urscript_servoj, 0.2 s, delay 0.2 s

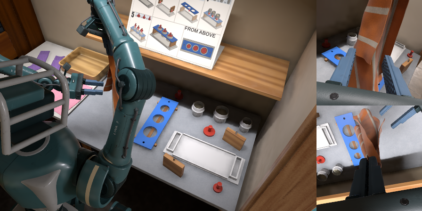R joints 152 9 -115 62 144 -108 53, 406 -61 491, 9 -1 -100, 8 100 -1, 2. L joints 138 46 -136 138 -38 -19 -31, 396 7 294, 45 -87 -19, -89 -46 0, 42. Torso joints 352. Base. Camera -224 -481 1012, 64 23 -73, 37 -93 3
servoj([2.6588, 0.1622, -2.0083, 1.0810, 2.5188, -1.8796, 0.9211]) # right
rq_move(251) # right
servoj([2.4132, 0.8051, -2.3797, 2.4045, -0.6560, -0.3393, -0.5414]) # left
rq_move(159) # left
set_torso([0.352])
set_base([0.000, 0.000, 0.0000])

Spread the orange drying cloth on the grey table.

servoj([2.6593, 0.1605, -2.0083, 1.0780, 2.5187, -1.8813, 0.9217]) # right
rq_move(254) # right
servoj([2.4156, 0.8139, -2.3761, 2.4092, -0.6460, -0.3313, -0.5519]) # left
set_base([0.000, 0.000, -0.0001])
